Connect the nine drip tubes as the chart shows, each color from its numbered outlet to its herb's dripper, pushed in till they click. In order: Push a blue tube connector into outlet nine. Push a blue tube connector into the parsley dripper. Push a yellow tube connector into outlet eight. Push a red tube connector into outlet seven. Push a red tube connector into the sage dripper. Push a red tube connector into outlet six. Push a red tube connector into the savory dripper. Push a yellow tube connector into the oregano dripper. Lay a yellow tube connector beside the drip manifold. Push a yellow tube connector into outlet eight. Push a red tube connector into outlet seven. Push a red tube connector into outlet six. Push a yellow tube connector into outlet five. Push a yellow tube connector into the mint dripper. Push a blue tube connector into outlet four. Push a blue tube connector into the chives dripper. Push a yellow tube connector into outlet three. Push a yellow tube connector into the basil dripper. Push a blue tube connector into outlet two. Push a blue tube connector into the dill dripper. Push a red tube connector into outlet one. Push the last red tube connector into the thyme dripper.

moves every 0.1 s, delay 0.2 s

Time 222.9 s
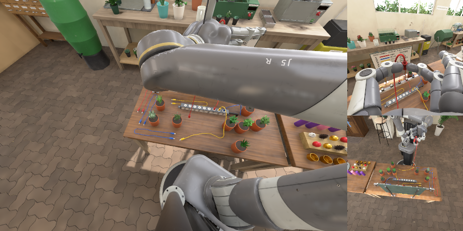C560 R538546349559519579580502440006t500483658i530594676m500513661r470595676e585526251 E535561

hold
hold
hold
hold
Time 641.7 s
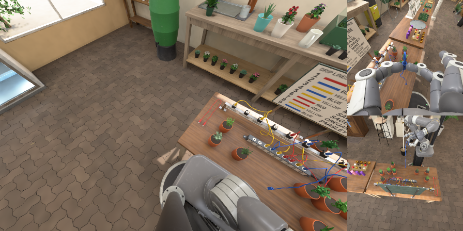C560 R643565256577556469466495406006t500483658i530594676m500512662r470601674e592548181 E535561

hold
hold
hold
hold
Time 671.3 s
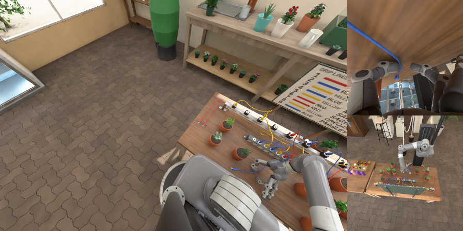C561 R634711259447584487498483401024t500475657i530625657m500523660r470625657e625641181 E535561

R502497490
R501495496500501500500
R499490502
R496485505
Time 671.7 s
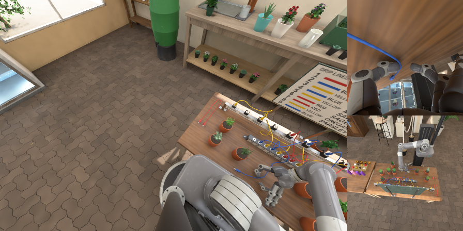C560 R636710251447584488495483402024t500475658i530625657m500523660r470625657e622637176 E535561

R488483506500501501500
R479485506500502502500e499492497
R469489507500502503500e495499494
R462492508500502504500e493501492
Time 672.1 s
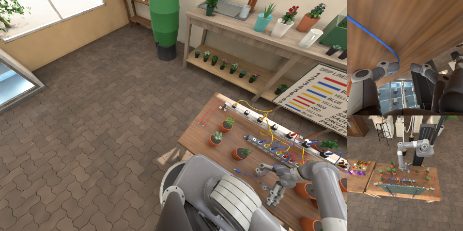C560 R632704253446583489494483402024t500475658i530625657m500523660r470625657e622632175 E535561

R461495507500503504500e492503492
R465497507500503503500e493504493
R475499505500502503500
R485501503
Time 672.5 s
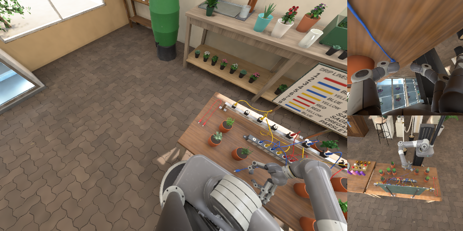C560 R618701256442581491491483402024t500475658i530625657m500523660r470625657e620633172 E535561

R493501502
hold
hold
hold
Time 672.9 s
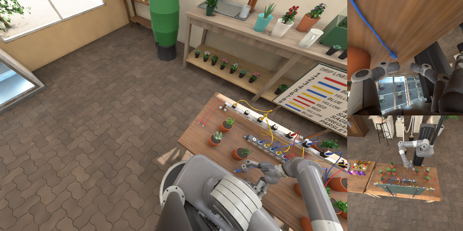C560 R610700258440580492490482402024t500475658i530625657m500523660r470625657e619633171 E535561

R499502502501503501500
R498505505502507502500
R498508508503511503500e487520494
R497510510504513504500e481527491
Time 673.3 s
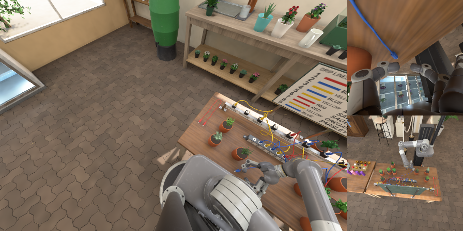C560 R610701259439579494487483402024t500475658i530625657m500523660r470625657e618634171 E535561

R497511511505514504500e479526490
R496512511505514503500e481517490
R497514508503510502500e488506492
R498514504502505501500e495500496
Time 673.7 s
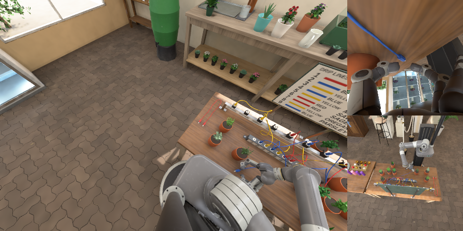C560 R608706264435575514467488406024t500475658i530625657m500523660r470625657e609645167 E535561

R500511501501502500500e499497498
R500506500e502494499
R500502500e501495498
Re500498499
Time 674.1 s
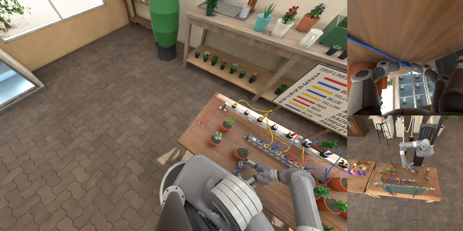C560 R608711265435574518462489408024t500475657i530625657m500523660r470625657e609644166 E535561

Rt500500501
hold
Rt500504501m500495500
hold
Rt500504500m500494499
